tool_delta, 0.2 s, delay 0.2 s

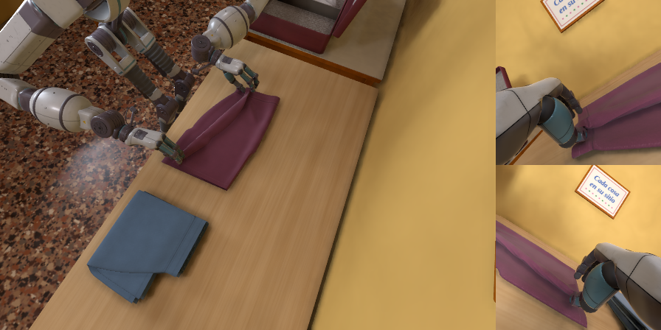R -230 857 407, 59 77 -26, 69 -64 -32, 36, tips 22 30 153, 30 85 156, 6 89 156. L 45 858 745, 59 76 -27, -69 65 32, 35, tips 22 -30 153, 30 -86 155, 6 -85 154. Base. Camera 1699, 5 91 40, 100 -5 0

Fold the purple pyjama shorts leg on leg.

R500506499500500500509t500495500i500506499m500502499 L500495499500500500511t500505500i500495499m500494500 B500500500
